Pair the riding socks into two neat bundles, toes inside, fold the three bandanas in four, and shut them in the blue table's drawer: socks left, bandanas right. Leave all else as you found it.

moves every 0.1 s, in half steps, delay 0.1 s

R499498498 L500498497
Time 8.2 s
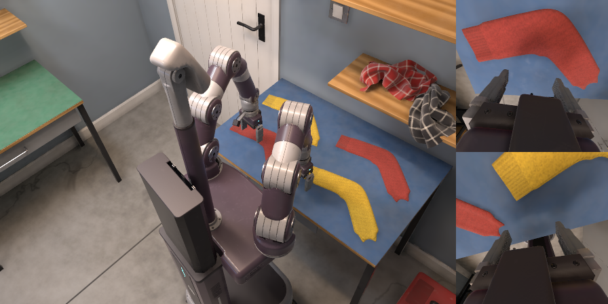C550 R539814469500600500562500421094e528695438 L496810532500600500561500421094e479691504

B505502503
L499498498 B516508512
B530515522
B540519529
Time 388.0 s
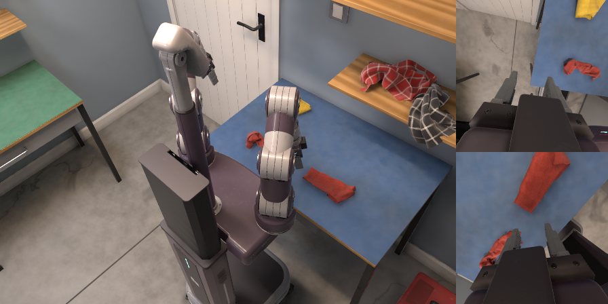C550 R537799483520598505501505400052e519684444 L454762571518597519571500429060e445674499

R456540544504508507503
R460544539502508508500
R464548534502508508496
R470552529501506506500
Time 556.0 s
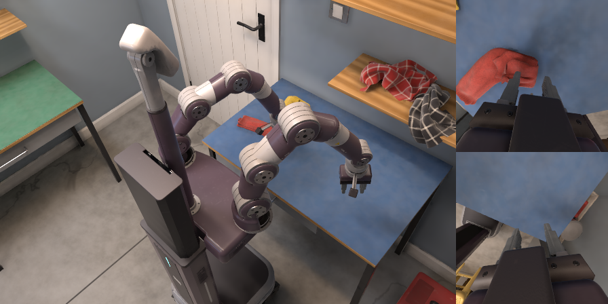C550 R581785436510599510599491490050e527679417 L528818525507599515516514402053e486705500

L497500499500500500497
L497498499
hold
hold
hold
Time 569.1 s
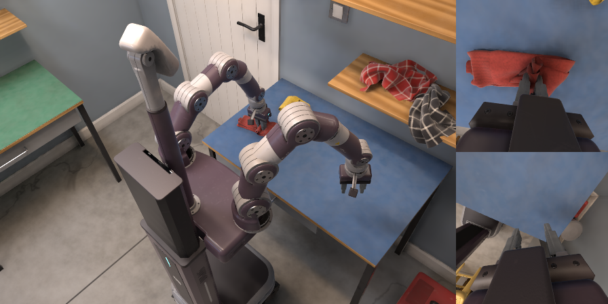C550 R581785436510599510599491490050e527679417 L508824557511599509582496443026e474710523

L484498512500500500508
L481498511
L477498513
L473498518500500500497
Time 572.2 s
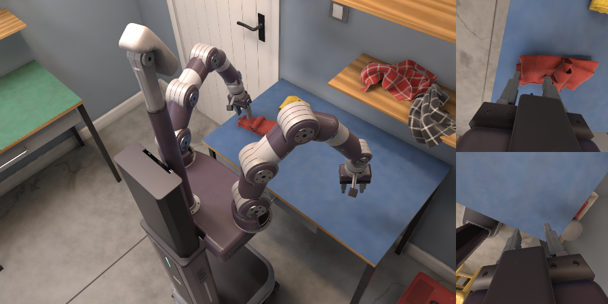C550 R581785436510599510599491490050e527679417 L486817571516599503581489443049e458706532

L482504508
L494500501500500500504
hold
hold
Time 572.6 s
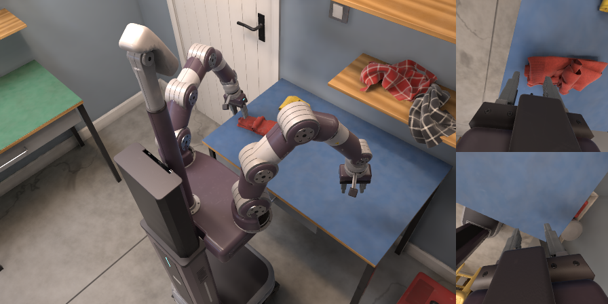C550 R581784436510599510599491490050e527679417 L484818572516599502581488443053e456706533

L499498498500498500497
hold
L499498498500500500500
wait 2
L517498490501502502500
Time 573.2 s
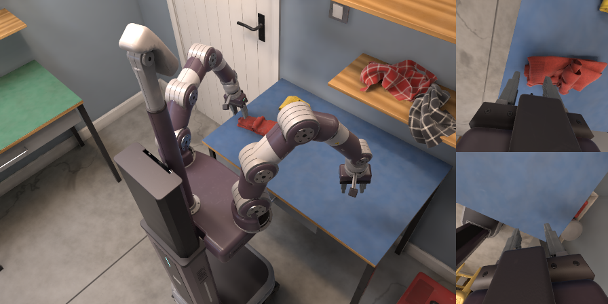C550 R581784436510599510599491490050e527679417 L484818572516599502581488443050e456706533

L537496481502502503500
L553494472504504507500
L559492466507506508503
L555494468506506506500
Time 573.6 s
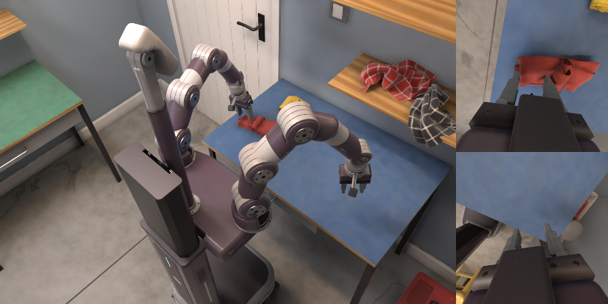C550 R581784436510599510599491490050e527679417 L493818568512599504580492441050e464706528

L547496473506506506500
L535498480504506507500
L522502485503504505503
L512518489502502503496
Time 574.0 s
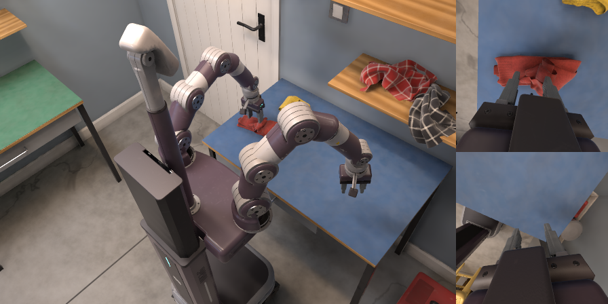C550 R581785436510599510599491490050e527679417 L503817563507599507578499438053e470707524

L504532491
L501534495
L501528497
L499516498
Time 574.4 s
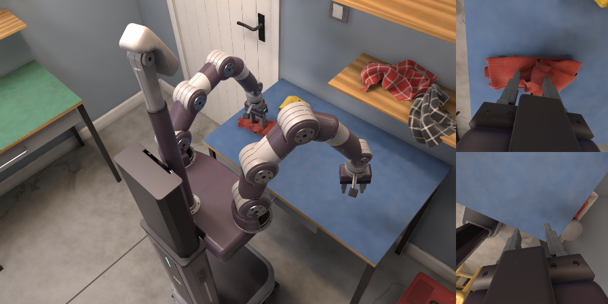C550 R581785436510599510599491490050e527679417 L504823562506600508578500437048e473711525

hold
hold
hold
L496502498500500500490
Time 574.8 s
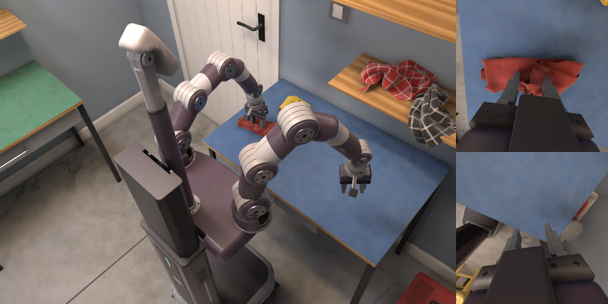C550 R581785436510599510599491490050e527679417 L504824562507599508578500437048e473712526

L496502498500500500490
L496504498501502502490
L495504499501502502490
L496502500500500500490
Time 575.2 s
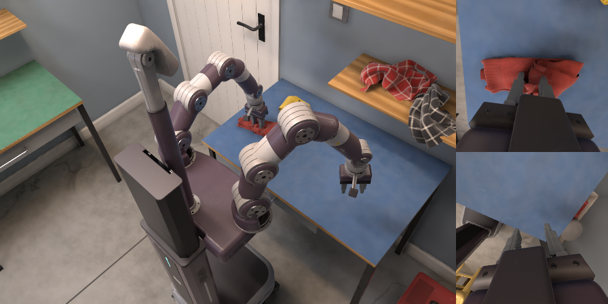C550 R581785436510599510599491490050e527679417 L504825561507599509577500437028e473712525

L496502500500500500490
L496502500500500500490
hold
L496500498500500500497
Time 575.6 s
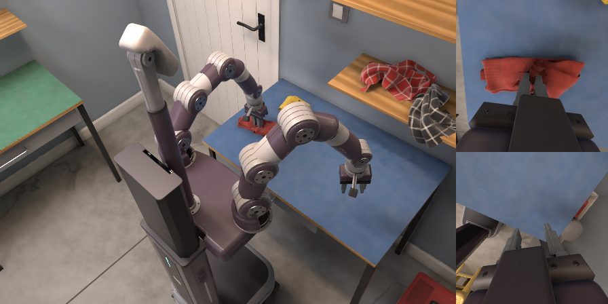C550 R581785436510599510599491490050e527679417 L504825561507599508577500437013e473712526

hold
hold
hold
L497500499499500503495
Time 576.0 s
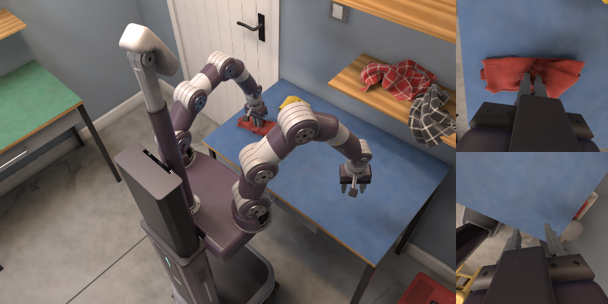C550 R581785436510599510599491490050e527679417 L504825561507599509577500437011e473712525

L497502499499500503495
L497502499500500500500
hold
hold
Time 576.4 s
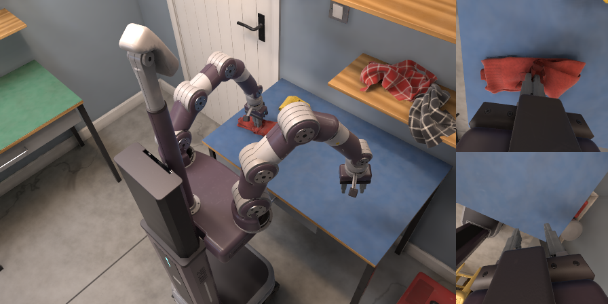C550 R581785436510599510599491490050e527679417 L504825561507599509577500437005e473712526

L497500499500500500490
hold
hold
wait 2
L500488496500504500500
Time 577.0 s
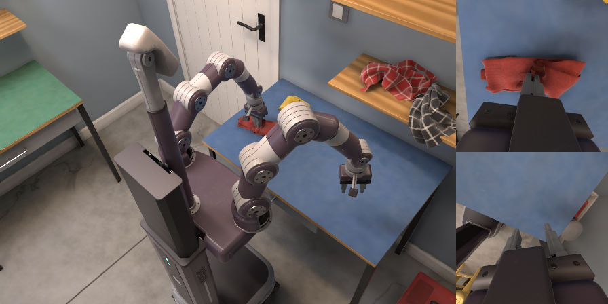C550 R581785436510599510599491490050e527679417 L504825561507599509577500437004e473712526

L502474492501510502500
L508462486501514502500
L511456480501518502500
L516458472501520502500
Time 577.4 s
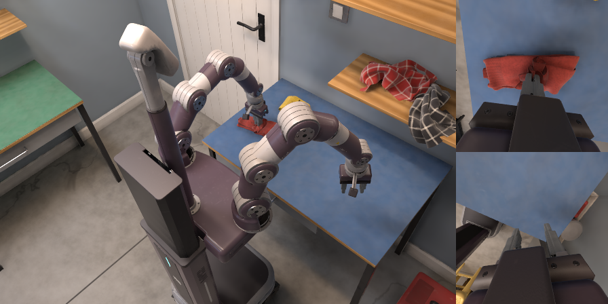C550 R581785436510599510599491490050e527679417 L505819559507599509572501430004e472706522

L521462467501520502500
L525468463499518503500
L527476459499518503500
L528486456501518502500
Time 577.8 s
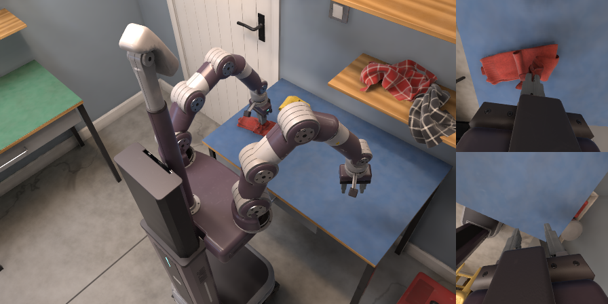C550 R581785436510599510599491490050e527679417 L511812552506599509561503421004e474702516

L529490458500520500500
L528498456500520500500
L528508456501518502500
L526516457501518502500
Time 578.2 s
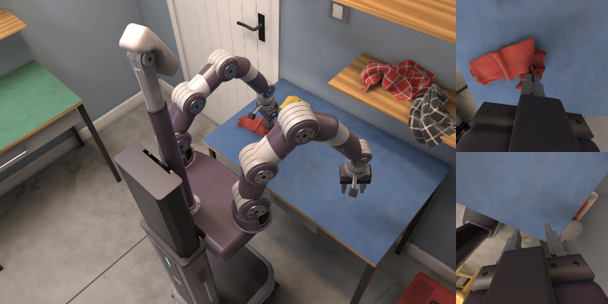C550 R581785436510599510599491490050e527679417 L517811543506599509549504413004e478701510

L525522460500520500500
L523530464500520500500
L519536468501520502500
L514538476503518501500
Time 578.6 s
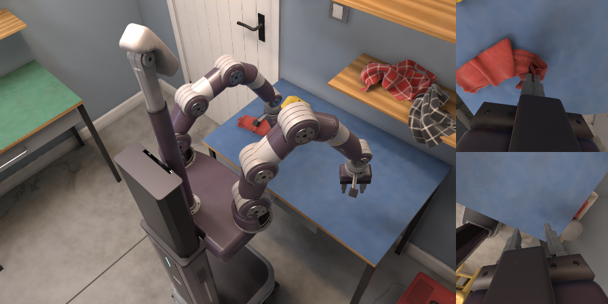C550 R581785436510599510599491490050e527679417 L523817534506600508536506407004e483706507

L509536483502516499500
L504528491500514500500
L501520495500510500500
L500510496
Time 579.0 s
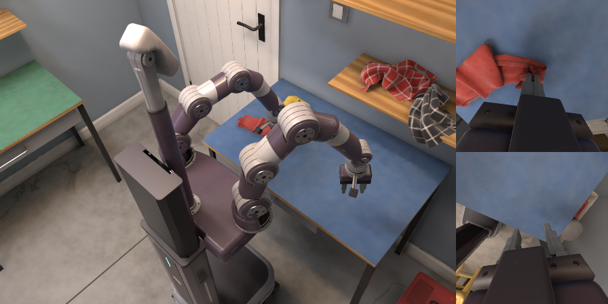C550 R581785436510599510599491490050e527679417 L525824531506599508525507403004e486711507

hold
hold
hold
L499502494
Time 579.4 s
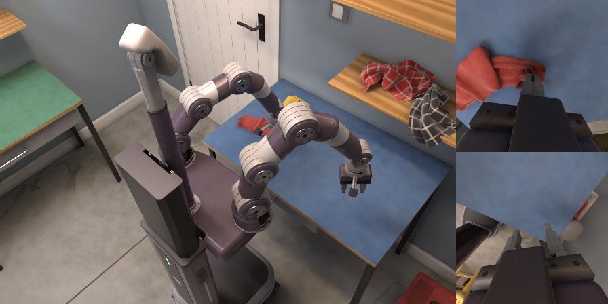C550 R581785436510599510599491490050e527679417 L526825531506599508524507403004e487711506

L502506487
L501504490
hold
hold
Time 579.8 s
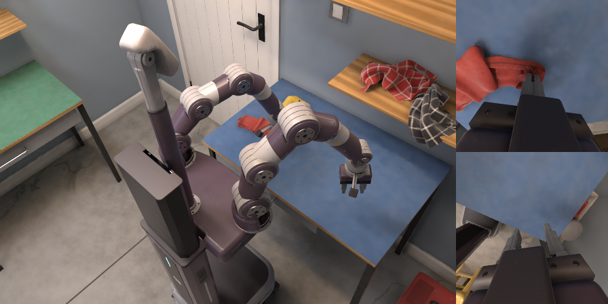C550 R581785436510599510599491490050e527679417 L526826529506599508524507403004e487712506

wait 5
L499500494500500500515
L500500488500500500526
L502498483
L503498477
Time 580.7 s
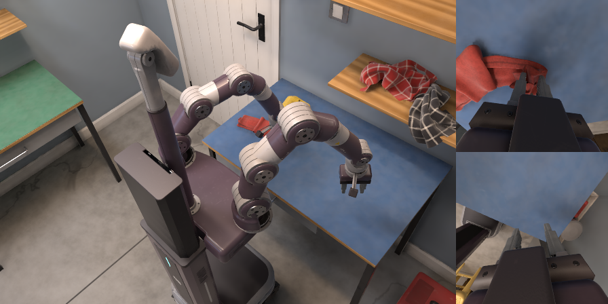C550 R581785436510599510599491490050e527679417 L527826527506599508524507403030e488711504

L505498472
L504498470
L502498480
hold
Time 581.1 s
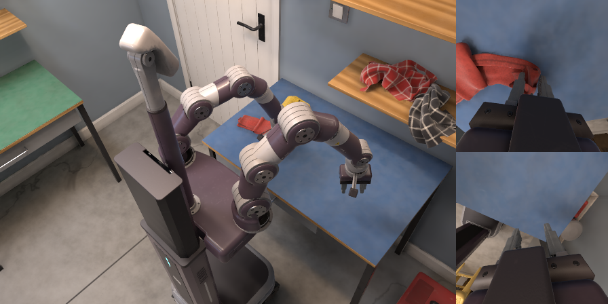C550 R581785436510599510599491490050e527679417 L528826522506599509524507403030e489711501

hold
hold
hold
L497474499500500500504
L497452499500500500511
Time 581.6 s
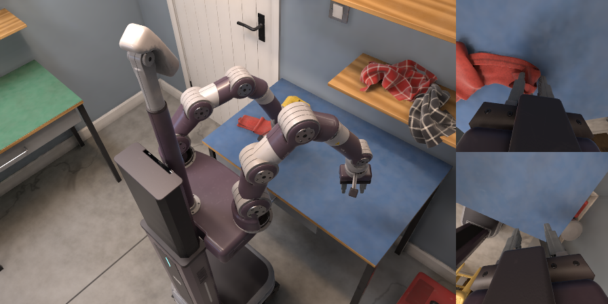C550 R581785436510599510599491490050e527679417 L528825521506599508524507403032e488710501

L498442501499496498500
L496446505499492498500
L487460517496482498500
L477474532493474495500
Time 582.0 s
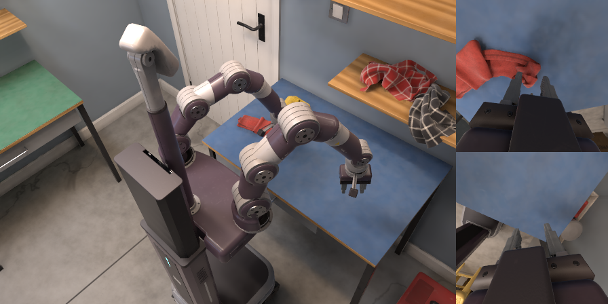C550 R581785436510599510599491490050e527679417 L528814522507599508529506404041e483702500

L466482549493470495500
L460486562493468495503
L456488569494468494500
L453492571494470494500
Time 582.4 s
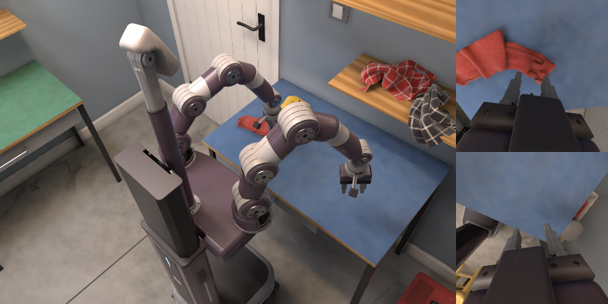C550 R581785436510599510599491490050e527679417 L520810533510599504550499413044e477699508

L456496567494470494500
L460498562494468494500
L460500560492470493500
L463504556492472493504
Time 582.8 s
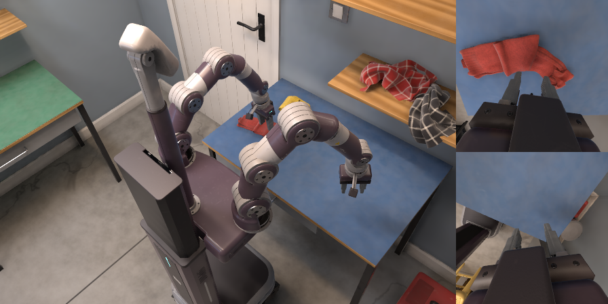C550 R581785436510599510599491490050e527679417 L511810548514599502569492428044e470700517

L465508552493472492500
L470508547496476493497
L475506537497482495500
L483504523498488497500
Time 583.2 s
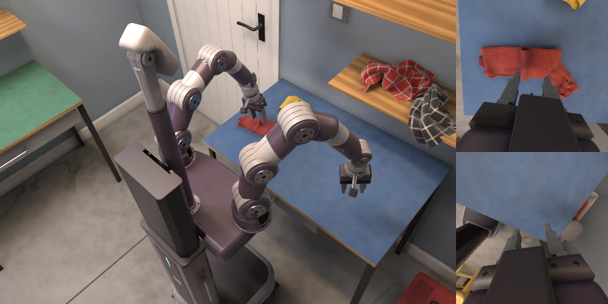C550 R581785436510599510599491490050e527679417 L504811559519598499580484442045e465702524

L490502510499494498500
hold
hold
hold
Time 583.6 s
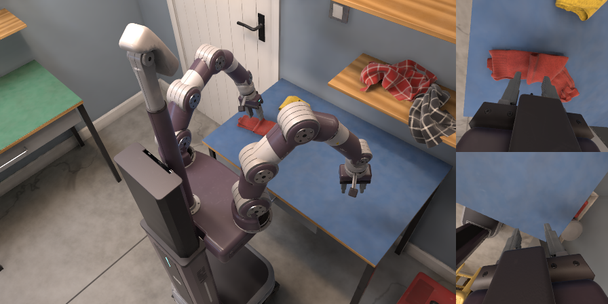C550 R581785436510599510599491490050e527679417 L502812561520598499582483446045e464703525

hold
hold
L506498487501506502500
L515498473503514501503
L522498462504520502500
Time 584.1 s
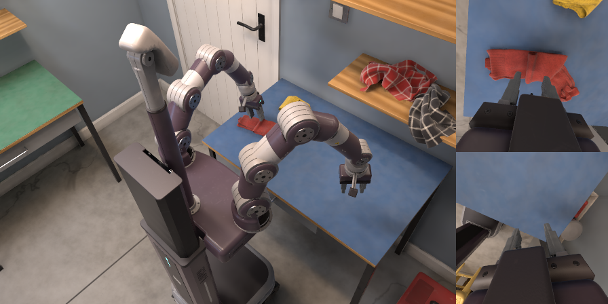C550 R581785436510599510599491490050e527679417 L504812558520598499580484442047e465702524

L524498454505524504496
L526496453505528504500
L526496453505528504500
L524498454505528504500
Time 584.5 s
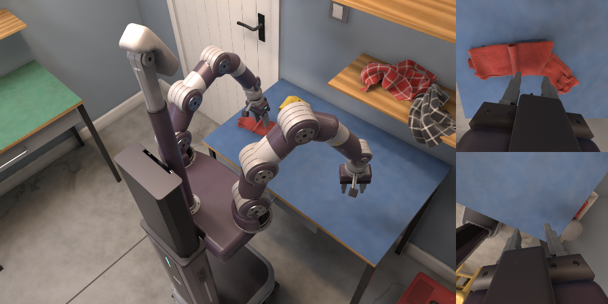C550 R581785436510599510599491490050e527679417 L510812548516599500567489427043e470701518

L523500457505528504500
L522500458503528505500
L521500460503528505503
L520504463504528502500
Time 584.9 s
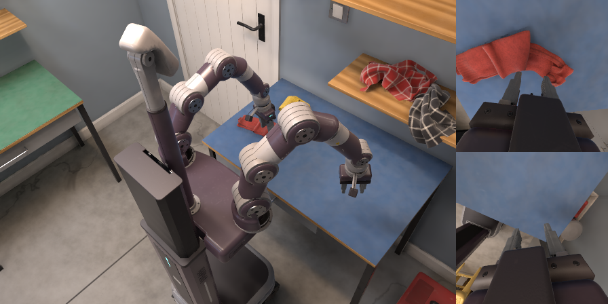C550 R581785436510599510599491490050e527679417 L516812539512599500550494414046e475701512

L519508461504528502494
L519510461504526502500
L519512464504526502500
L516514468503526501500
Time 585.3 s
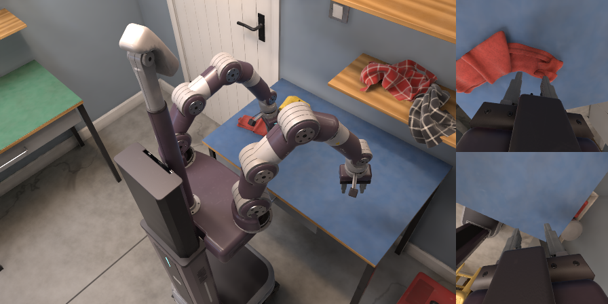C550 R581785436510599510599491490050e527679417 L521815531510600501532498405040e479703508

L513514474503524501500
L508510482503518501500
L504506486503510501500
L502502492500504500500
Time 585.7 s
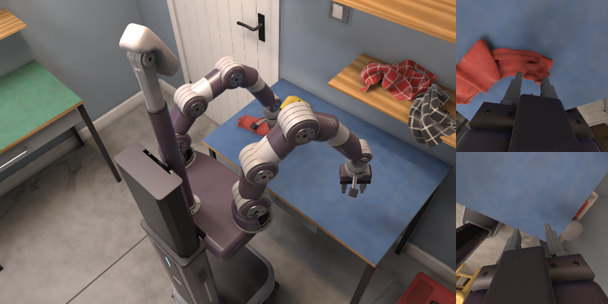C550 R581785436510599510599491490050e527679417 L523817527509600502518500402040e482704505

L499500498500502500500
hold
hold
L498506501497500499500
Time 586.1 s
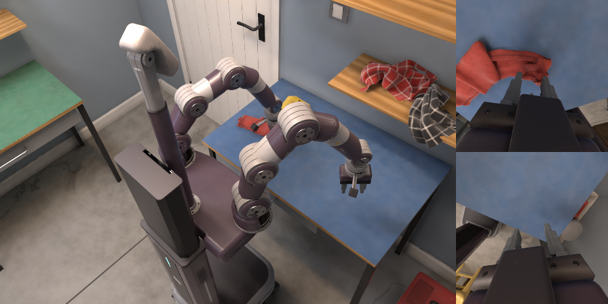C550 R581785436510599510599491490050e527679417 L523818527508600502517500401040e482705505

L497514502495500499500
L496522505495500499500
L495528503492500498500
L498528501492500498500
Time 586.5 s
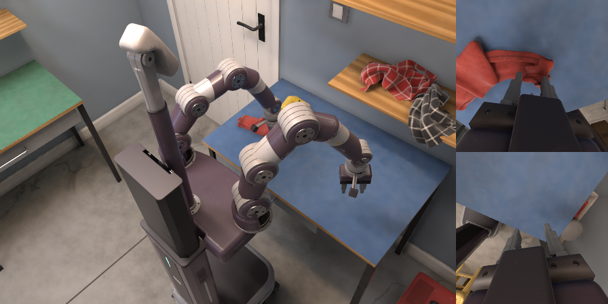C550 R581785436510599510599491490050e527679417 L523822527509600497517495402040e483708508

L497524499495500499497
L497516499
L497510499
L497506499
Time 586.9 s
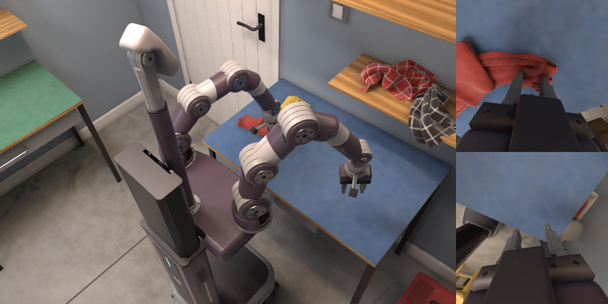C550 R581785436510599510599491490050e527679417 L523827527510599494517493402037e484712510

hold
hold
L498498501500500500504
hold
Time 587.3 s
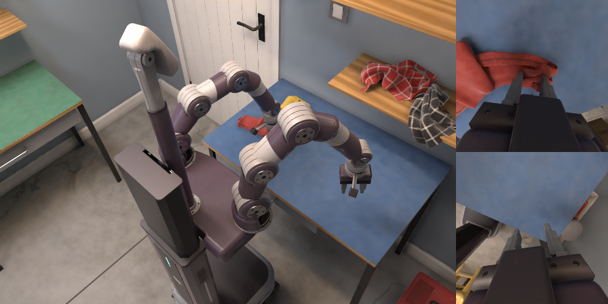C550 R581785436510599510599491490050e527679417 L523827527510599494517493402041e484712510

hold
L499498498500500500496
hold
hold
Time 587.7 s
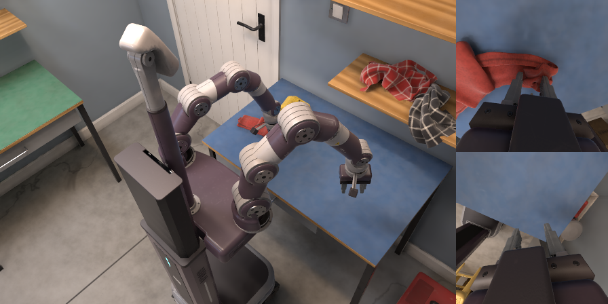C550 R581785436510599510599491490050e527679417 L523827527510599494517493402037e484712510

hold
L497500499500500500490
L497500499500500500490
L497500499502500499490
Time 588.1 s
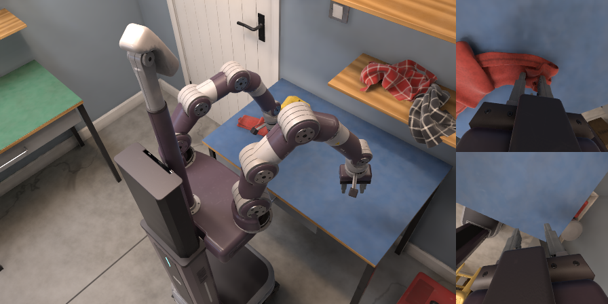C550 R581785436510599510599491490050e527679417 L523827527509599494517493402028e484712510

L497498499502500499490
L496498498500500500490
L498498497500500500491
L499500498500500500492
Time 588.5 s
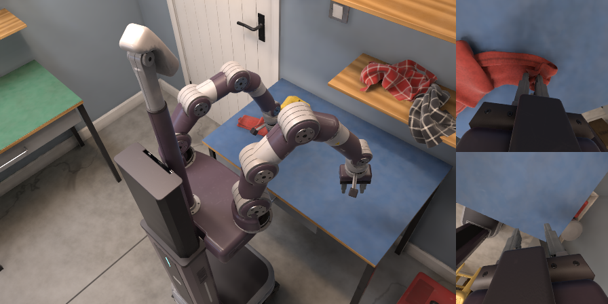C550 R581785436510599510599491490050e527679417 L523827527510599495517493402008e484712510

hold
L497500499499500498495
hold
hold
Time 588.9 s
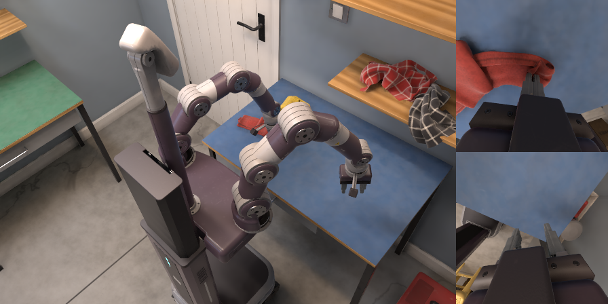C550 R581785436510599510599491490050e527679417 L523827527510599494517493402004e484712510

hold
L497490506
L495482512
L495480519
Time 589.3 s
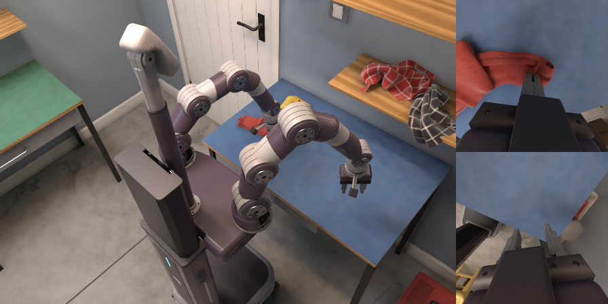C550 R581785436510599510599491490050e527679417 L522825528510599494517493402004e483711510

L495484524
L495492531
L492500534
L493506532
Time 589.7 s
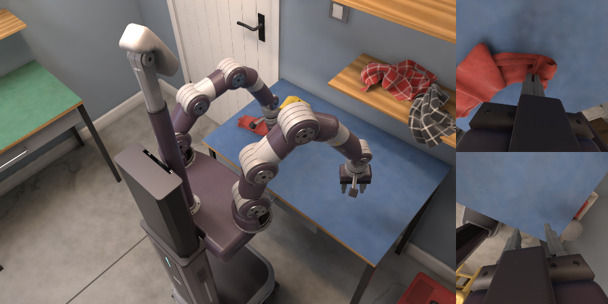C550 R581785436510599510599491490050e527679417 L521824534510599494517492402004e482711513

L494506526
L495508519
L495506512
L496504505
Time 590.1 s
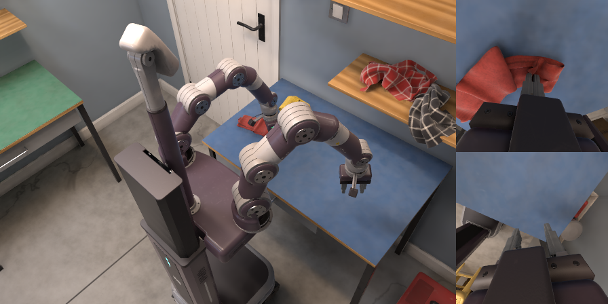C550 R581785436510599510599491490050e527679417 L521826539510599494517493402004e481713516

hold
hold
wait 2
L499498505500500500514
L497498511500500500518
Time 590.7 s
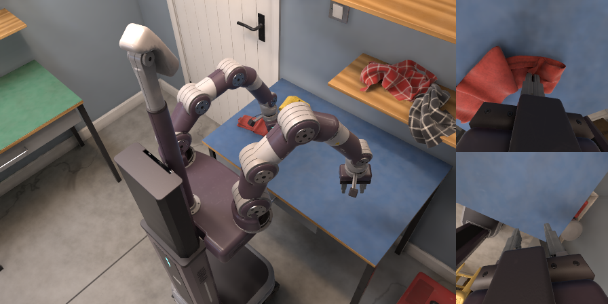C550 R581785436510599510599491490050e527679417 L520826539510599494517493402010e481714517

L495498519
L494498522
L495498515
hold
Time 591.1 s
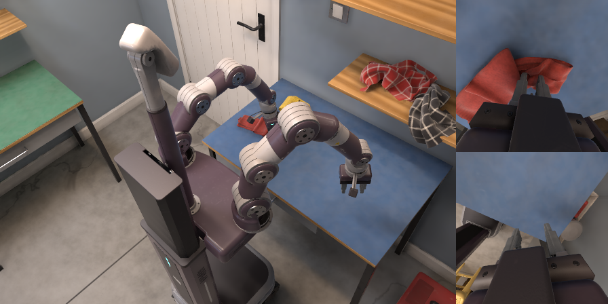C550 R581785436510599510599491490050e527679417 L520826543510599494517493402022e481714519

hold
hold
L499480498500500500503
L499460498500500500508
L499450498
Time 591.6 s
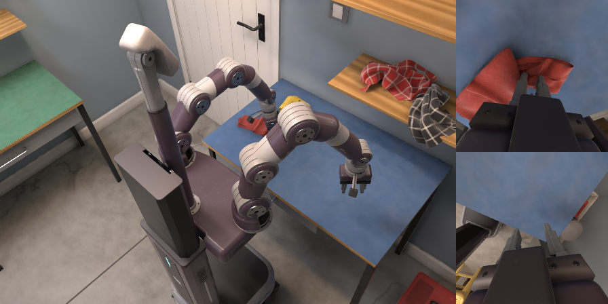C550 R581785436510599510599491490050e527679417 L520823543510599494517493402030e480711518

L498450501500498500500
L497468502500486500500
L494486506499474498505
L490494510499468498500
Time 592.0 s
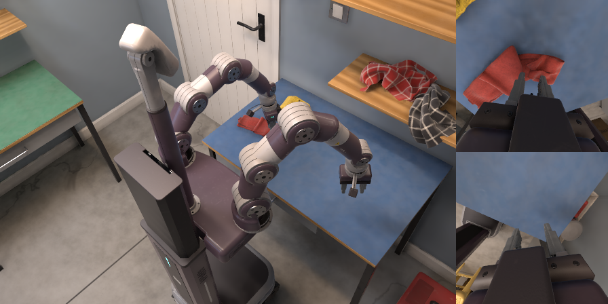C550 R581785436510599510599491490050e527679417 L520815543511599495524493403035e477706516

L485496513499468498500
L479496516499470498500
L479494519499470498504
L478496522499468498500
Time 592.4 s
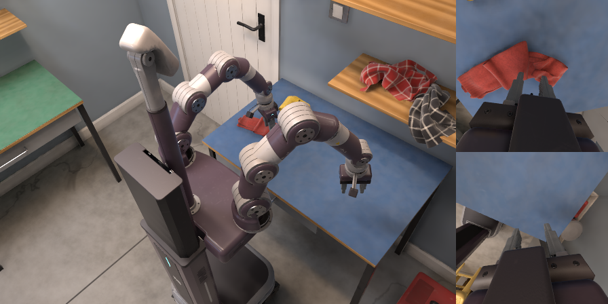C550 R581785436510599510599491490050e527679417 L516814547513599497546492412039e474705518

L476498523500468500500
L475498524500468500500
L475496524499468498503
L475498524499468498500
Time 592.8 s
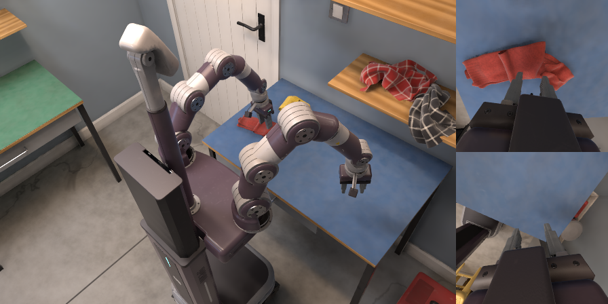C550 R581785436510599510599491490050e527679417 L512814551514599500564491424039e472704519

L476502523499470498500
L476518526500470500500
L476534526500470500500
L484542516500478500500
